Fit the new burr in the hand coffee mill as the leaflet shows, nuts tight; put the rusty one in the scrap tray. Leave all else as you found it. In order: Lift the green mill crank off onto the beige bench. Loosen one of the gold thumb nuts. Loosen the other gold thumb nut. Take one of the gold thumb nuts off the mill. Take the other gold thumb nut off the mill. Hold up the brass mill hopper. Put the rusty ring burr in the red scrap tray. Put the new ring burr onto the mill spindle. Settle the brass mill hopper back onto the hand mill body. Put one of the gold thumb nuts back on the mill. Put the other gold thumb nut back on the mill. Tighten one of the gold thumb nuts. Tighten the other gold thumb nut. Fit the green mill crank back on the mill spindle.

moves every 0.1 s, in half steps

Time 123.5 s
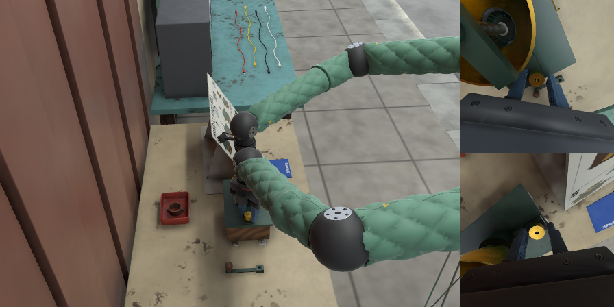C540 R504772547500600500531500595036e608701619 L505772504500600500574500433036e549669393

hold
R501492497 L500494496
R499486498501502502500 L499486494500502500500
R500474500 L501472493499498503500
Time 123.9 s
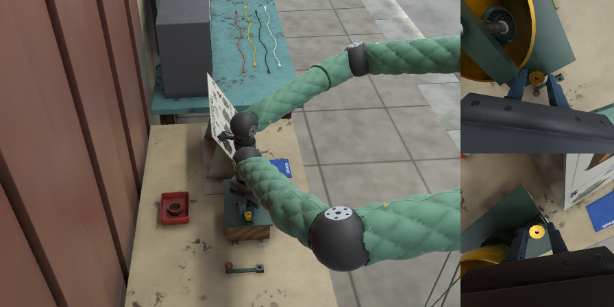C540 R503771547500600500532500595036e608700619 L505771503500600500574500432036e549668392

R504460507502502504500 L503460492499490503506
R511448521502500508500 L507458483501470506500
R519442542504500512500 L510462470504446512500
R525442563506500517500 L513470460505426515500
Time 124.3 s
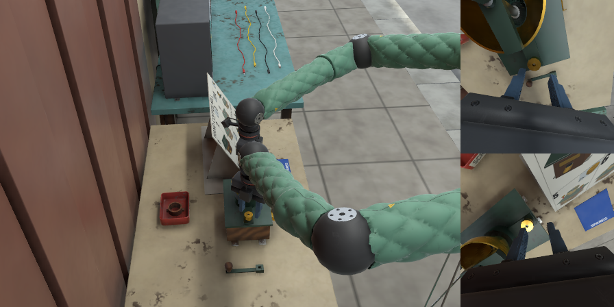C540 R506761554493600502533500595036e612696625 L506763499493600500590506457042e549663387

R529444575507500523500 L513476455506414517500
R532448580509500527500 L513482455509412518500
R530448586512500532500 L513486455514410520500
R526448583513500534500 L514496457517410521500e510514462
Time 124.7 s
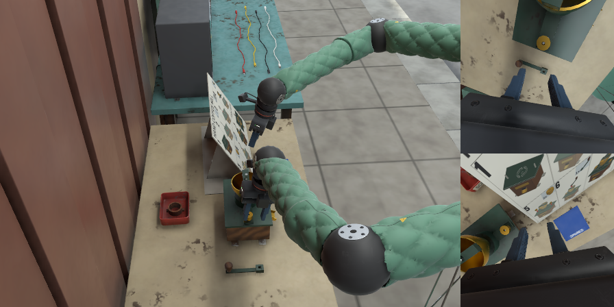C540 R512750572472595510533500595036e628689639 L509760489480598500596520521042e551662375

R525450577512500532500 L514512461519412520500
R523456567510500529500 L517524467522412522500
R517468547507500523500e544478525 L518532469528410524500
R511480526505500513500 L518538469532412524500
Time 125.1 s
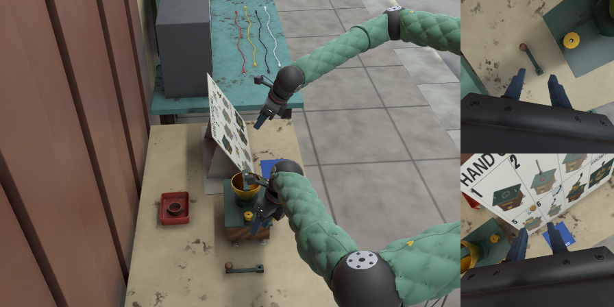C540 R516742585454588515532500595036e643682648 L512765483464593499558523578042e554669367

R504488509503500505500 L516538470537414524500
L517544471536418522500
L515552477532432520500e528586488
L512566480526448516500e526580498
